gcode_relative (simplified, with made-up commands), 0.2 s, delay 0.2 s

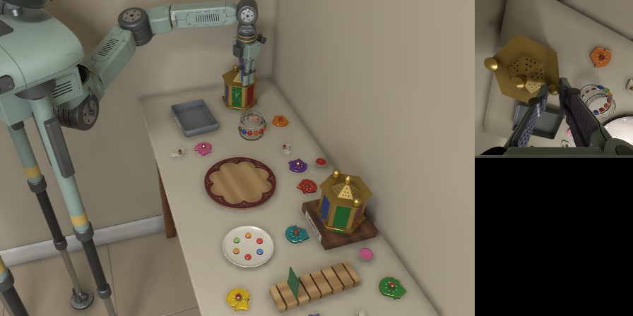R 823 -100 916, 0 0 -100, -8 -100 0, 19. Base. Camera -213 -1068 1775, 54 52 -66, 70 -71 2

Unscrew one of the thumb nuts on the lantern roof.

G91 G1 X0.0 Y0.0 Z0.0 A0.1 B-0.1 C25.7 S9.6
